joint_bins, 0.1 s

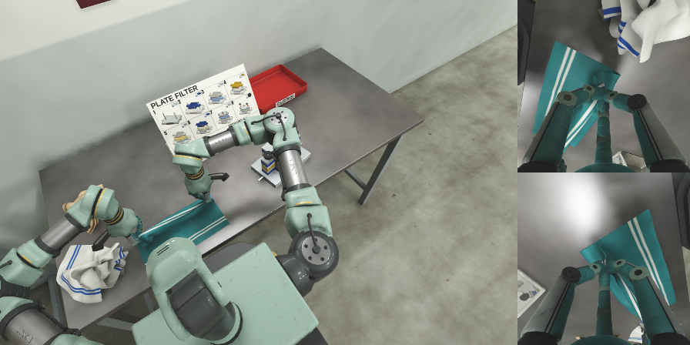R joints 96 29 -100 106 -117 98 107, 470 -106 77, 0 0 -100, -51 86 0, 1, tips 0 -6 147, 7 6 146, -8 6 146. L joints 85 37 -85 110 -131 114 95, 467 157 74, 0 0 -100, 50 87 0, 0, tips 0 5 146, 9 -1 143, -6 -3 145. Torso joints 351. Base. Camera -62 -46 913, 50 -27 -82, -54 -84 -5

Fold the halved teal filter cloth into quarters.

127 128 128 129 127 128 129 80 128 128 128 128 128 128 128 128 128 127 128 128 130 127 128 130 69 128 128 128 128 128 128 128 128 128 128 128 128 128
